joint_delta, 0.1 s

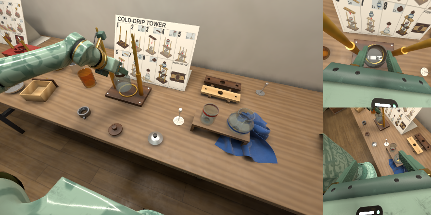R joints 85 67 -31 127 -86 98 -36, 362 -186 1222, 19 72 -67, 97 -26 0, 110. L joints 61 70 -58 108 -141 65 16, 572 371 951, 64 -8 -77, -12 -99 0, 48. Torso joints 301. Base. Camera 153 27 1331, 59 22 -78, 35 -94 0

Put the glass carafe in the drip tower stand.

R500500501500501500500500 L505466486449514473467490 B500500500
